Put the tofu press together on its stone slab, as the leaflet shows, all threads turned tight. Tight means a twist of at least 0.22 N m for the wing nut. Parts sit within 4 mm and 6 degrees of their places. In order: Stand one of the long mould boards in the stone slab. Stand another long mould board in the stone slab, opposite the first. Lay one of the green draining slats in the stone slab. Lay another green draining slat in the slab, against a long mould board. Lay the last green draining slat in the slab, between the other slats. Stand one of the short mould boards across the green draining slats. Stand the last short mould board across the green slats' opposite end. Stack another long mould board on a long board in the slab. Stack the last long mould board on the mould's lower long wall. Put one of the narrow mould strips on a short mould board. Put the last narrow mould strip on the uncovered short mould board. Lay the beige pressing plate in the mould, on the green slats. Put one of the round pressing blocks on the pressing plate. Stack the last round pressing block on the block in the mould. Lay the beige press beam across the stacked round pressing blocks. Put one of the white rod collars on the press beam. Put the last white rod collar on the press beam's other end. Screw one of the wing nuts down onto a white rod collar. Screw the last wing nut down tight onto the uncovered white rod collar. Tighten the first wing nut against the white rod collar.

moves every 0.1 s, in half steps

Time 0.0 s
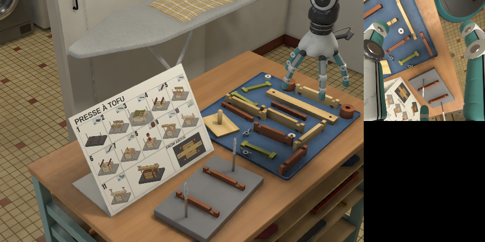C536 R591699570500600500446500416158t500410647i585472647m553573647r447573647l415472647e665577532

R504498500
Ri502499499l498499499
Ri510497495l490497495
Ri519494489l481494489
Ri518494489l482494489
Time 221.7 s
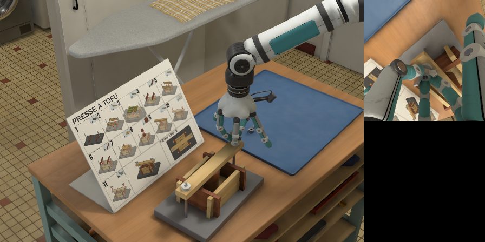C536 R536734550500600500428500431011t500487645i595469643m508512645r493511645l404469642e630629552

R508498498500592500500
R508498498500598500500
R508498498500572500500
R506498498500532500500
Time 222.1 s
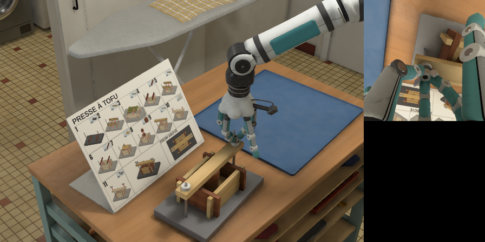C536 R536734550500600500402500482011t500487645i595469643m509512645r493512645l404469642e630629552

hold
R506498496500502500500
hold
Rt500518488i504498497m491482488r508486491
Rt500509495i502499499m496491495r504493496
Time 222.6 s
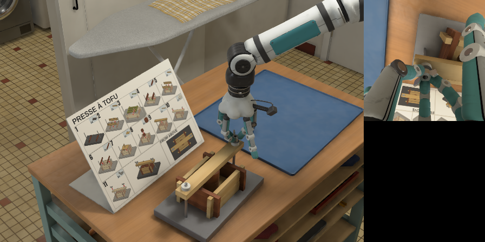C536 R536734550499600500401500484011t500487645i595469643m509512645r493511645l404469642e630629552

R504496496t500499500i501500500m500499500r501500500
R502494496m501500500r500501500
R498492496m501500499
R496492494498500500500t500500499m501501499
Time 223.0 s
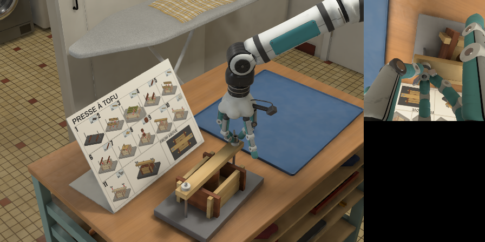C536 R536733550500600500401500484015t500484646i594470644m509513645r492513646l404469642e630629552

R494490496t500499499i503499498m501502500r499501499l498499499
R494492488t500496499i506498496m504505501r496505500l495498497
R493494476500500500500t500492499i513496491m506508501r493508501l492497494
R487496472t500491499i510497493r494508501l491497493
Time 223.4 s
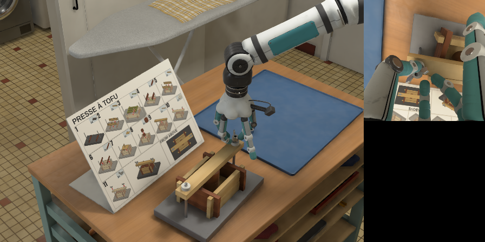C536 R534732546500600500401500484026t500478646i597469642m512517646r489516645l400467640e629631550

R481498477t500493500i512496491m504505501r495506501
R474498487t500498501i506498495
R472498499i506498495
R474498513i506498495l496499497
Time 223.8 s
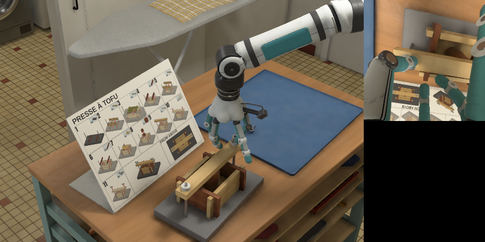C536 R528732544501600500401500484040t500469647i608465634m516522646r484522646l394465635e625638549

R477498523t500504499l496499497
R489498530t500504499l496499497
R503500536t500504499i502499498l496499496
R517498535t500503499l496499496
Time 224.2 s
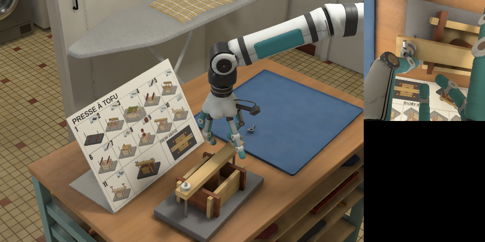C536 R525733549501600499401500484038t500473647i611464631m516522646r484522646l391464632e623642552

R527498529i502499498
R535498517
R540500503
R538500487t500495502
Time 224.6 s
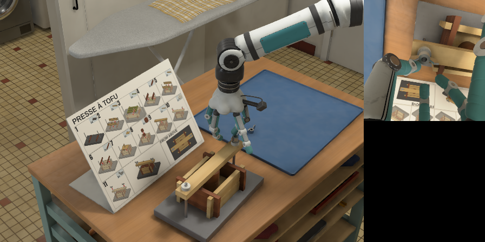C536 R530733553500600499401500484035t500478645i613463629m516522646r484522646l387464629e627634553

R531498475t500494502
R517498467t500494502
R505498464t500495502
R493500468
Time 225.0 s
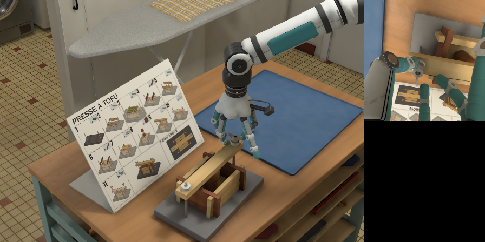C536 R534733547500600500401500483040t500471647i613463629m516522646r484522646l387463629e629631551

R481498475
R472498485t500502500
R470498499
R474498513t500504499
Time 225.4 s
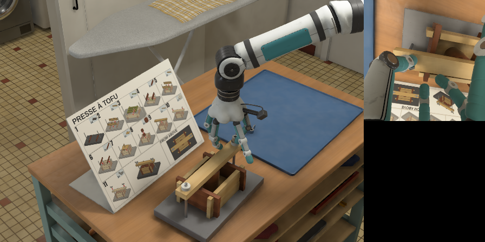C536 R528733544501600500401501484041t500468648i613463629m516522646r484522646l387463629e625638549

R479498523t500505498
R489498530t500506498
R501498538t500506498
R515498537t500503499
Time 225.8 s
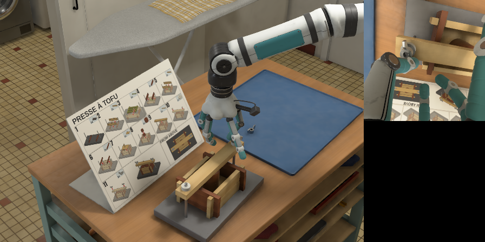C536 R525733549501600499401500484038t500474647i613463629m516522646r484522646l387464629e623642552

R527498529
R538498515t500498500
R540498501t500495501
R536500487t500494502
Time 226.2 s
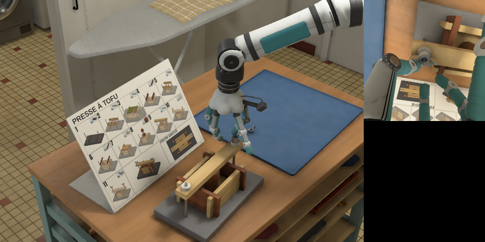C536 R530733553500600500401500484036t500477645i613463629m516522646r484522646l387464629e627634553

R531500475t500494502
R519498467t500495502
R505498464
R491498468
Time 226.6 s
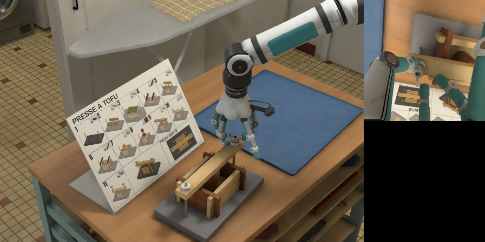C536 R534733547500600500401500483040t500470647i613463629m516522646r484522646l387463629e629631550

R479498475
R472498487t500502499
R470498499t500503499
R474498513t500504499
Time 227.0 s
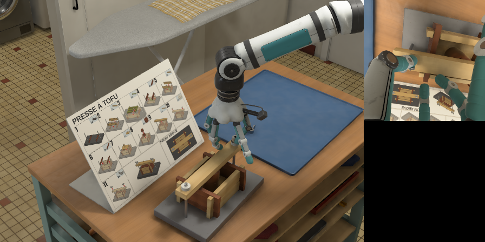C536 R528733544501600500401501484041t500468648i613463629m516522646r484522646l387464629e625639549

R479498523t500505498
R489498532t500506498
R501498536
R507496528t500504499
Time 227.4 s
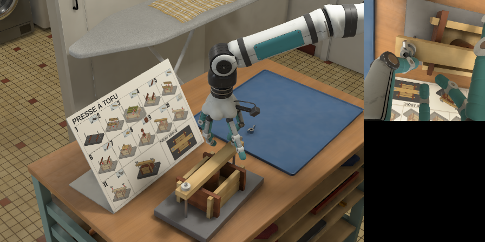C536 R525734549501600499401500484038t500473646i613463629m516522646r484522646l387463629e623642552

R507496516
hold
Rt500498501
Rt500496501
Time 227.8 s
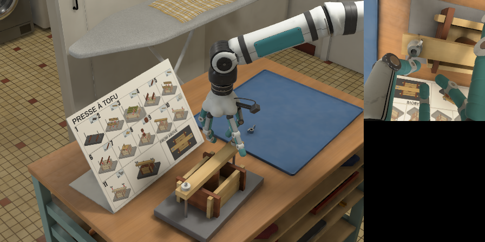C536 R525733551500600500401500484036t500477645i613463629m516522646r484522646l387464629e623642553

R514500506t500495502
R526498515
R534498515t500494502
R538498505t500494502
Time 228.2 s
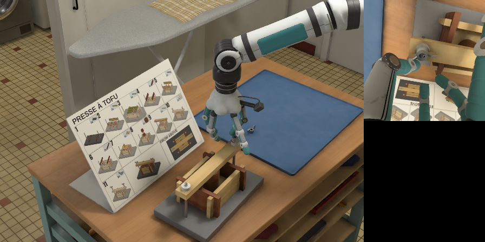C536 R529733553500600500401500484036t500476645i613463629m516522646r484522646l387463629e626637554

R536498487t500493502
R529498475t500494502
R517498469t500496502
R503498464
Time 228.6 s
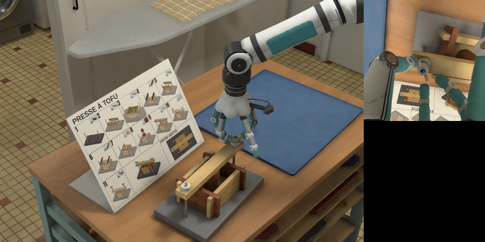C536 R534733549500600500401500484041t500469648i613463629m516522646r484522646l387463629e629631552

R491498468t500500501
R481498475
R472498487t500503499
R468498499t500505498
